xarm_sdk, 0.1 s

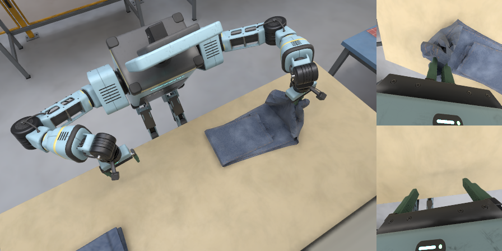R 401 -329 174, 0 6 -100, 2 -100 -6, 110. L 530 461 231, 1 29 -96, -1 -96 -29, 11. Base. Camera 838 -243 1058, -46 23 -86, 50 87 -3
right.set_servo_cartesian([400.7, -328.7, 174.2, -176.4, -0.3, 1.0])
right.set_gripper_position(850)
left.set_servo_cartesian([530.0, 461.4, 230.9, -163.2, -0.5, -1.0])
left.set_gripper_position(85)
base.move(0.0, 0.0, 0.0)

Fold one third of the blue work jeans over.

right.set_servo_cartesian([401.0, -328.7, 174.1, -176.3, -0.3, 1.0])
left.set_servo_cartesian([530.3, 460.9, 231.4, -163.1, -0.6, -1.0])
left.set_gripper_position(51)
base.move(-2.7, -31.6, 0.0)
